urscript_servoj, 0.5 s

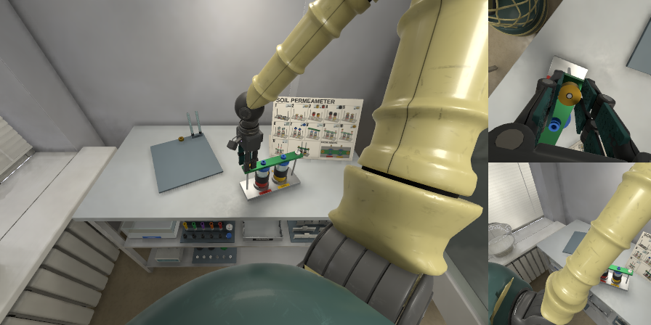R joints 162 34 -7 134 -56 -34 -46, 503 -381 187, 0 1 -100, 98 -21 0, 27. Torso joints 705. Head -39 45. Camera 113 -52 705, 55 -44 -71, -63 -78 0
servoj([2.8257, 0.5866, -0.1276, 2.3346, -0.9813, -0.6012, -0.8063])
rq_move(194)
set_torso([0.705])
set_head([-0.6774, 0.7917])

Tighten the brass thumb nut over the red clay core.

servoj([2.7908, 0.4033, -0.2085, 2.3325, -0.6926, -0.4586, -0.1867])
rq_move(161)
set_head([-0.6751, 0.7915])
